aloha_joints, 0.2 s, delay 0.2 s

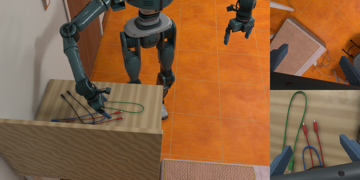R joints 59 64 -73 65 -71 73 -90, 480 -432 936, 4 42 -91, 99 -12 -1, 101. L joints 96 52 -84 96 -85 101 -135, 479 266 1159, 0 0 -100, 0 100 0, 110. Torso joints 508. Base. Camera 1384 -591 2162, -60 21 -77, 36 93 -2
[1.682, 0.900, -1.460, 1.672, -1.480, 1.760, -2.356, 1.00, 1.027, 1.120, -1.278, 1.139, -1.243, 1.275, -1.579, 0.92, 0.508, 0.000, 0.000, 0.000]

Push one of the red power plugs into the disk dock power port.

[1.682, 0.900, -1.460, 1.671, -1.480, 1.760, -2.357, 1.00, 1.000, 1.075, -1.286, 1.119, -1.254, 1.236, -1.581, 0.43, 0.508, 0.000, 0.000, 0.000]
